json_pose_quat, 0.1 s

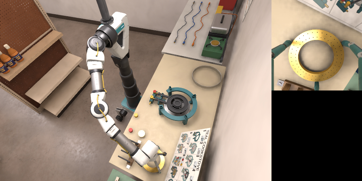R 561 -505 17, 0 0 -100, 2 -100 0, 169, tips 0 -91 200, 78 45 200, -79 46 200. Base. Camera 725 -667 1222, -41 41 -82, 83 54 -14
{"arm": {"position": [0.561, -0.505, 0.017], "rotation": [0.001, 1.000, 0.009, 0.002], "gripper": 0.169, "thumb": [0.000, -0.091, 0.200], "index": [0.078, 0.045, 0.200], "middle": [-0.079, 0.046, 0.200]}, "base": [0.000, 0.000, 0.000]}

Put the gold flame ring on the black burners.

{"arm": {"position": [0.560, -0.505, 0.017], "rotation": [0.000, 1.000, 0.004, 0.001], "gripper": 0.161, "thumb": [0.000, -0.087, 0.200], "index": [0.078, 0.044, 0.200], "middle": [-0.074, 0.043, 0.200]}}
